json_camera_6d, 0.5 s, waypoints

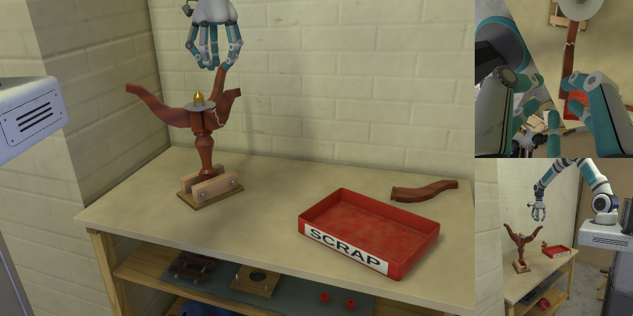R -47 -228 938, 5 92 39, 99 2 -17, 46, tips 0 -36 146, 28 -9 146, 17 23 146, -17 23 146, -27 -9 146. Base. Camera 626, -8 -90 -42
{"arm": {"position": [-0.047, -0.228, 0.938], "rotation": [0.160, -0.388, 0.908, 0.986, 0.019, -0.165], "gripper": 0.046, "thumb": [0.000, -0.036, 0.146], "index": [0.028, -0.009, 0.146], "middle": [0.017, 0.023, 0.146], "ring": [-0.017, 0.023, 0.146], "little": [-0.027, -0.009, 0.146]}, "base": [0.000, 0.000, 0.000]}

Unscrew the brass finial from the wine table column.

{"arm": {"position": [-0.084, -0.251, 1.027], "rotation": [0.881, -0.242, 0.406, 0.468, 0.326, -0.822], "gripper": 0.047, "thumb": [0.000, -0.032, 0.147], "index": [0.030, -0.010, 0.146], "middle": [0.018, 0.026, 0.147], "ring": [-0.018, 0.026, 0.147], "little": [-0.030, -0.009, 0.146]}, "base": [0.000, 0.000, 0.000]}
